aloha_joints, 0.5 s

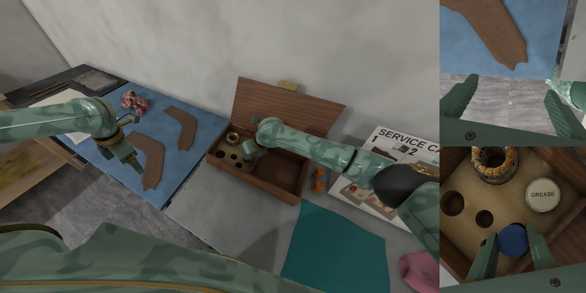R joints 71 16 -88 81 77 -73 50, 539 -5 86, 29 24 -93, 64 -77 0, 36. L joints 69 86 -79 130 107 -95 48, 324 379 174, 0 1 -100, -43 -90 -1, 88. Torso joints 360. Base. Head 14 52. Camera 131 19 610, 60 16 -78, 25 -97 0
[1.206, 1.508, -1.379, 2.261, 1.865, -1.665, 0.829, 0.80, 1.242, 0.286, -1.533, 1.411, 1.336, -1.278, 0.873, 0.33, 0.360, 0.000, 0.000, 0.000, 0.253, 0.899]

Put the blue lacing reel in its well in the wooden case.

[1.206, 1.508, -1.379, 2.261, 1.865, -1.664, 0.829, 0.80, 1.201, 0.265, -1.539, 1.351, 1.291, -1.224, 0.833, 0.24, 0.360, 0.000, 0.000, 0.000, 0.253, 0.898]
